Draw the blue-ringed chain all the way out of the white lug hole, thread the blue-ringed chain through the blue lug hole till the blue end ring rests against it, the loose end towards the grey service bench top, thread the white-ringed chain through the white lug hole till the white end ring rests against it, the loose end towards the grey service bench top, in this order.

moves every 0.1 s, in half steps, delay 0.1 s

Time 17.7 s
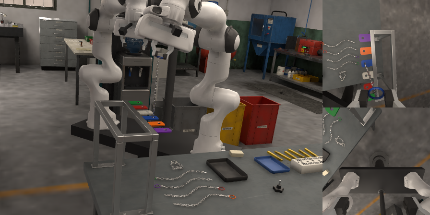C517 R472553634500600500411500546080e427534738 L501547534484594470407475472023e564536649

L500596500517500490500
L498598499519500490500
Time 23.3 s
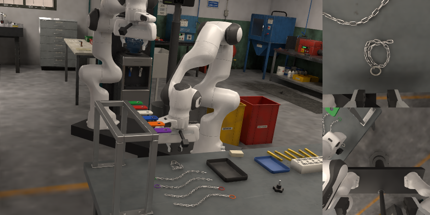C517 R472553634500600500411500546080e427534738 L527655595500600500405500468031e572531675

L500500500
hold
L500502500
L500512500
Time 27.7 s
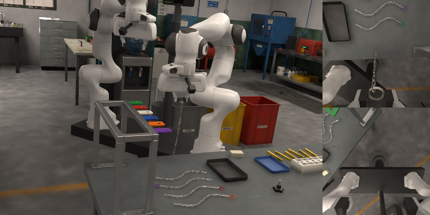C517 R472553634500600500411500546080e427534738 L528596595500600499405499469023e583535702

L499402497491500505500
L495404491491500505500
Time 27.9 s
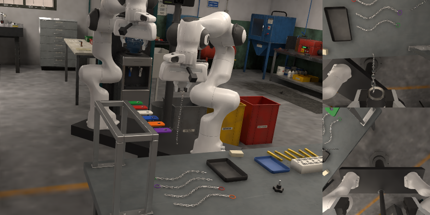C517 R472553634500600500411500546080e427534738 L527585595498600497405497469023e584535703

L490404487491500507500
L486406482491500507500
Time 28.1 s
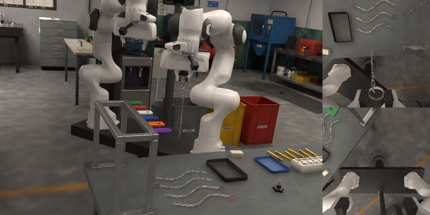C517 R472553634500600500411500546080e427534738 L527574594496600493405494469023e584536703

L482404476489500506500
L476406469489500506500
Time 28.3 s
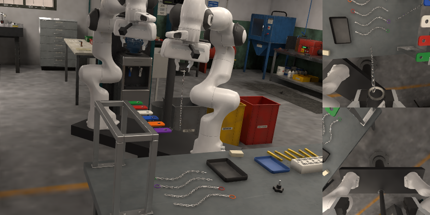C517 R472553634500600500411500546080e427534738 L526563592493599489405490469023e584535702

L471408465491500507500
L469412460491500505500
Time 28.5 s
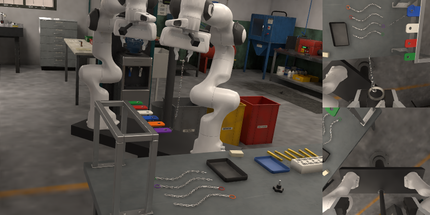C517 R472553634500600500411500546080e427534738 L523553589490598485406486470023e582534699

L464422454494500504500
L461444452497500503500
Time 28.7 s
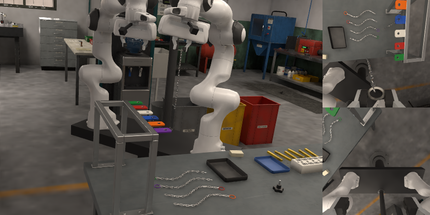C517 R472553634500600500411500546080e427534738 L520542585488598482406483470023e580532693

L461466450
L461484450
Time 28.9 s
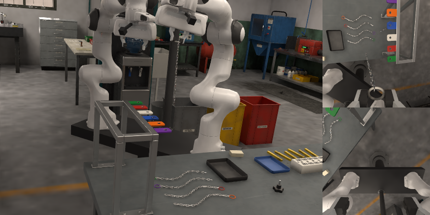C517 R472553634500600500411500546080e427534738 L516535580487597480406482470023e577531685

L461496450
L461502452
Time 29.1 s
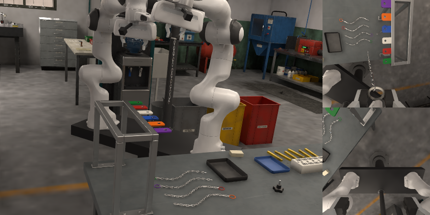C517 R472553634500600500411500546080e427534738 L512533575487597480406482470023e574531678

L461504452
L463504453
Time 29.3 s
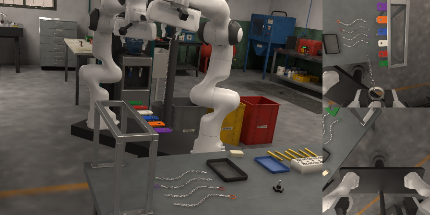C517 R472553634500600500411500546080e427534738 L507533569487597480406482470023e572531672

L463502453
L466500456
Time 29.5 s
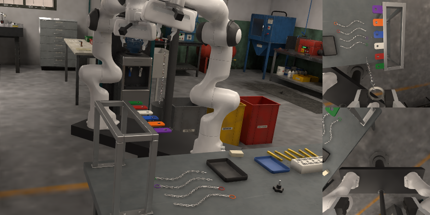C517 R472553634500600500411500546080e427534738 L503533564487597480406482470023e569532665

L469502460
L475502466
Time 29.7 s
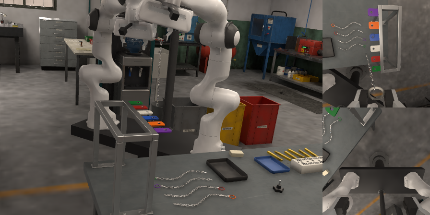C517 R472553634500600500411500546080e427534738 L499533559487597480406482470023e566533659

L477502472
L482500480
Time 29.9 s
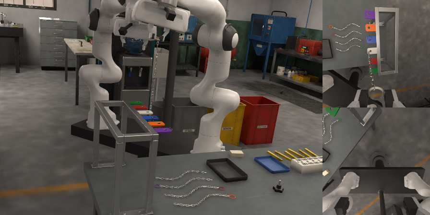C517 R472553634500600500411500546080e427534738 L496533555487597480406482470023e563535654

L487500484
L492500488
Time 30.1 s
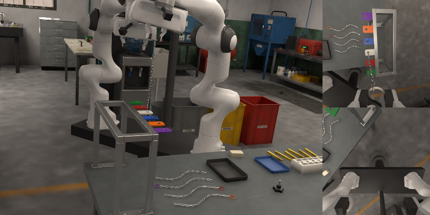C517 R472553634500600500411500546080e427534738 L494533553487597480406482471023e561537650

L494500493
hold
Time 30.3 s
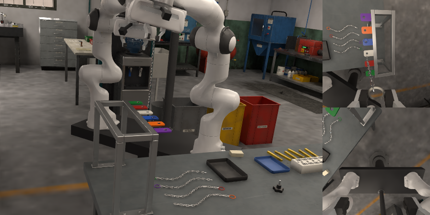C517 R472553634500600500411500546080e427534738 L493533552487597480406482471023e560538648

hold
hold
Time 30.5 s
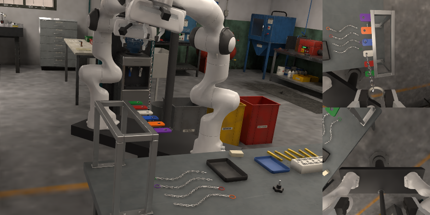C517 R472553634500600500411500546080e427534738 L493533551487597480406481471023e560538648

L501502498
hold
